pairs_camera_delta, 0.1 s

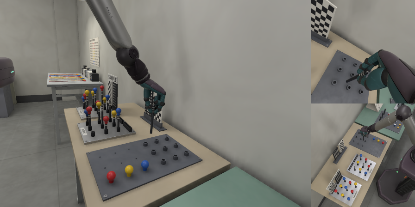R -11 26 646, -7 96 27, 91 -5 42, 3, tips 15 38 124, 24 55 126, 6 55 125, -10 41 62, -21 39 56. Base. Camera 1208, 8 -96 -27

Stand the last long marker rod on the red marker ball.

position x=-67 y=-17 z=+10 rotation rx=+0.9 ry=-6.3 rz=-1.5 grip=-3 thumb thumb_x=+0 thumb_y=+3 thumb_z=-1 index index_x=+0 index_y=-2 index_z=-1 middle middle_x=+0 middle_y=-1 middle_z=-1 ring ring_x=+0 ring_y=+0 ring_z=+0 little little_x=+0 little_y=+0 little_z=+1 | base forward=+0 left=+0 turn_left=+0.0
